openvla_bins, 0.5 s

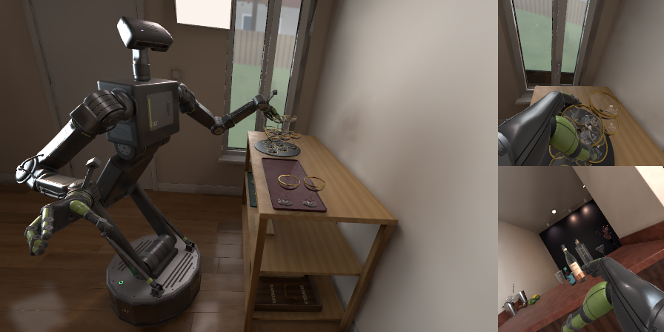R -347 135 480, 80 42 -43, -45 -7 -89, 96, tips 15 -12 123, 21 106 124, 4 106 125, -13 107 122, -28 104 102. L 198 -310 1534, 68 63 38, 9 45 -89, 83, tips 15 2 125, 22 -98 125, 3 -93 126, -12 -90 122, -28 -92 108. Base. Camera 1386, 9 -90 -42

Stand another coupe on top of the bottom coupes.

128 128 128 128 128 128 255 128 128 128 128 128 128 128 128 128 128 128 128 128 128 128 128 128 128 128 128 128 255 128 138 125 128 120 126 129 116 128 128 117 128 129 120 124 128 128 128
